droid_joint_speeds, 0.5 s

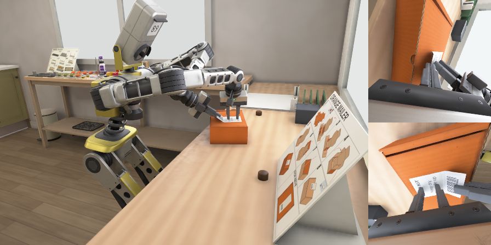R joints 104 7 -102 68 -60 71 -47, 495 67 95, -5 34 -94, -97 -22 -3, 28. L joints 116 6 -114 122 -118 99 41, 428 54 98, 76 31 -56, 56 12 82, 0. Torso joints 282. Base. Camera 666 -1065 466, -32 89 -33, 95 32 -4

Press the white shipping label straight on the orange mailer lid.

[-0.01, 0.00, 0.00, 0.01, -0.01, -0.01, 0.00, 0.74, 0.03, 0.00, 0.05, 0.02, 0.05, 0.03, -0.01, 0.88, -0.001, 0.000, 0.000, 0.000]
